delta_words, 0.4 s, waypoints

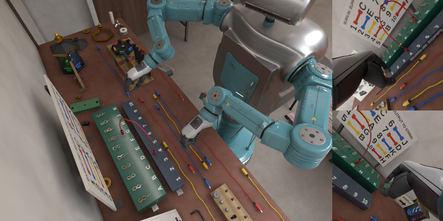R -162 718 602, -34 94 -7, -82 -34 -47, 9, tips 15 30 124, 16 65 126, 6 43 74. L 81 751 346, 1 97 -23, 84 12 54, 10, tips 15 -29 124, 16 -65 125, 6 -43 74. Base. Camera 890, -1 83 56, 100 2 0

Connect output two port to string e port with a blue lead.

R right 67 down 58 away 58 tipaway 28 cw 5 tipleft 3 close 1t500500500i500501500m500500500 L right 45 down 38 near 9 tipnear 18 tipright 16 open 1t500500500i500500500m500500500 B500500500
